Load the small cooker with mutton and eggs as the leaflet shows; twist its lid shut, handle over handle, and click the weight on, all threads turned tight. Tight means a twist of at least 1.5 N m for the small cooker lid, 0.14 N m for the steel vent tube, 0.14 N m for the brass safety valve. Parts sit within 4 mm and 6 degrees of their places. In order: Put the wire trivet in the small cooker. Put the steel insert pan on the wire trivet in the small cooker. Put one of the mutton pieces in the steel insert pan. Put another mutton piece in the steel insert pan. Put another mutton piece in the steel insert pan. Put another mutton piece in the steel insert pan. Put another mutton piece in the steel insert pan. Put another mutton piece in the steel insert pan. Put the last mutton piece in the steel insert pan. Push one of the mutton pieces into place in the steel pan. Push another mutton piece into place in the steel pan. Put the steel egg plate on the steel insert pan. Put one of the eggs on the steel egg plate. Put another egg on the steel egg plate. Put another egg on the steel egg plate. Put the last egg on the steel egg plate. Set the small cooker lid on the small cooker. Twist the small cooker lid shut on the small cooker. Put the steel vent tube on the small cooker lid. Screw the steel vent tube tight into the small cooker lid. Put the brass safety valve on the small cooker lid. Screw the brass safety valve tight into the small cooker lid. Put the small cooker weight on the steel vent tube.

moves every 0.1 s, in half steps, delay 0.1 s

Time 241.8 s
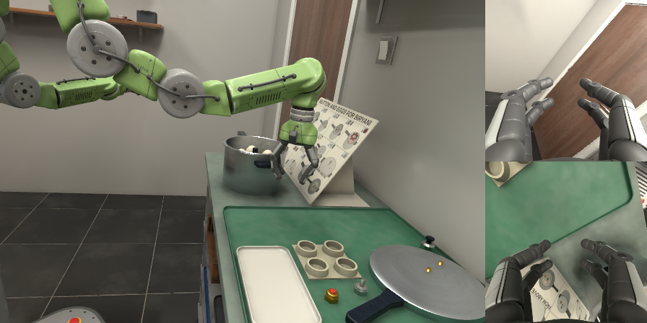C520 R543579447500600500405500532046t518469647i518531647m482531647r482469646e471529423 L416548595556500583568441455040t518528647i518472646m482472646r482528646e349544473

Re501502502 L504586495471540526500e511490530
L502564490467538510500
L498548483463538499500
L494524480463536490500
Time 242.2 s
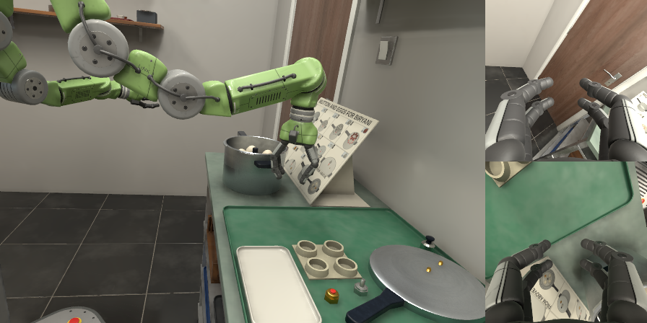C520 R543579447500600500405500532046t518469647i518531647m482531647r482469646e471529423 L418563593574523563561438451040t518528647i518472646m482472646r482528646e351543479

L489506474465536484500
L483490471468536482500
L475478470473536482500
L470472468477534482500
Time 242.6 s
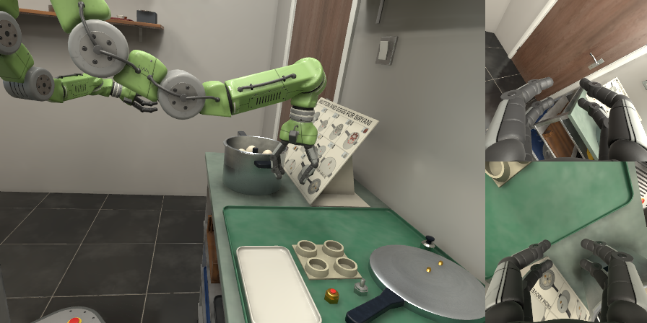C520 R543579447500600500405500532046t518469647i518531647m482531647r482469646e471529423 L415563586590525537541421454040t518528647i518472646m482472646r482528646e351541487

L463468467485534483500
L456464467490532485500
L449464466494532488500
L447466467497530490500
